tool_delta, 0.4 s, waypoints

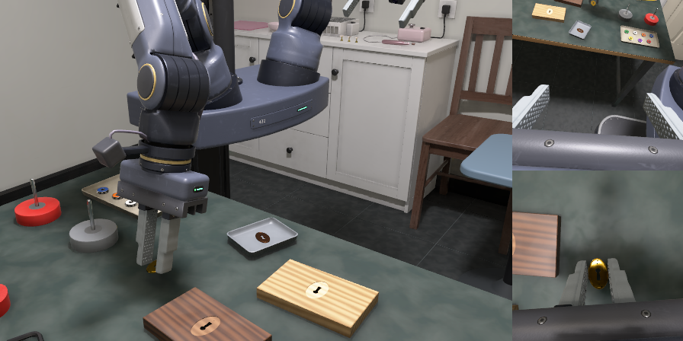R -133 364 558, -15 97 -22, -83 0 55, 23. L 232 116 1037, -53 62 -58, -78 -10 61, 110. Camera 407, 0 40 92, 100 1 0

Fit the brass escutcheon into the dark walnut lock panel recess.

R511428493496500513497 L500500500500500500500
